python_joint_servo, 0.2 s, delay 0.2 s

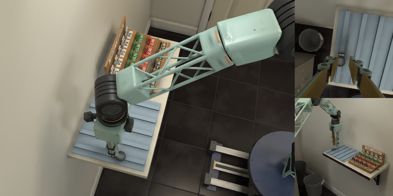R joints -22 55 69 2 56 20, 928 368 68, -2 3 -100, 1 -100 -3, 34. Torso joints 170. Base. Camera 784 750 1146, 7 -48 -87, -97 -24 6
arm.servo_j([-0.378, 0.966, 1.210, 0.040, 0.971, 0.347])
arm.gripper.move(0.034)
torso.move(0.170)
base.move(0.000, 0.000, 0.000)

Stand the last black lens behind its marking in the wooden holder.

arm.servo_j([-0.377, 1.086, 0.988, 0.054, 1.192, 0.362])
